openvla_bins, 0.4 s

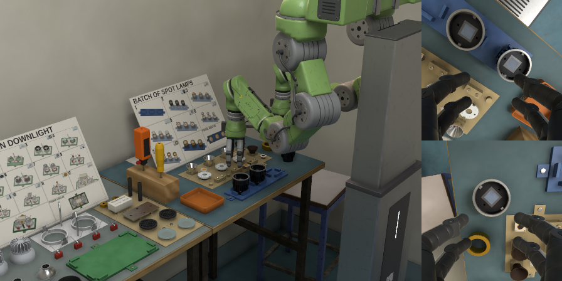R 271 -24 2347, 0 92 39, -67 29 -69, 58, tips 18 -37 147, 18 37 147, -18 37 147, -18 -37 147. L 85 63 2094, 0 92 39, -13 39 -91, 55, tips 18 36 146, 18 -36 146, -18 -35 146, -18 36 147. Base. Camera 995, 0 -92 -39

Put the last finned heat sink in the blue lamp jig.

130 127 125 128 128 129 119 128 128 128 128 128 128 128 128 128 128 128 128 130 128 125 128 128 129 113 128 128 128 128 128 128 128 128 128 128 128 128 99 128 128
